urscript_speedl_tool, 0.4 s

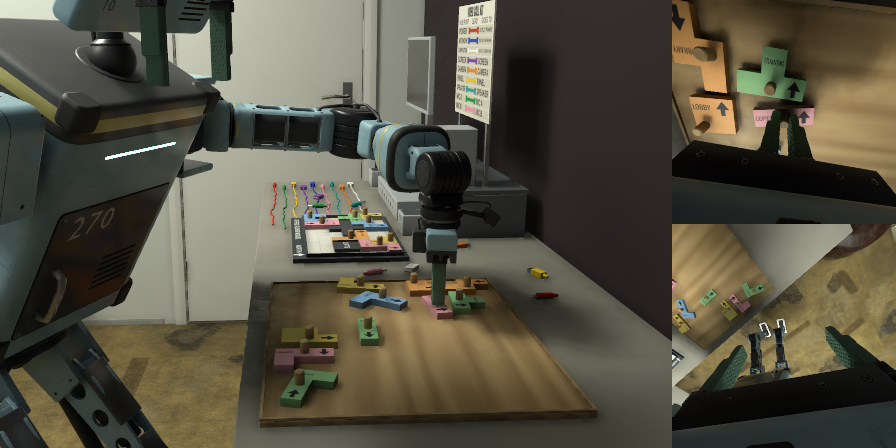R -150 30 770, 0 100 0, -36 0 -93, 110. L 171 409 1146, 0 100 0, -8 0 -100, 12. Base. Camera 444, 0 24 97, 100 0 0

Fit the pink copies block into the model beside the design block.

speedl(in_tool([0.000, 0.000, 0.000, 0.00, 0.00, 0.00]), a=5) # right
rq_move(0) # right
speedl(in_tool([-0.003, -0.016, -0.068, 0.00, 0.00, 0.00]), a=5) # left
rq_move(255) # left
set_base([0.000, 0.000, 0.000])
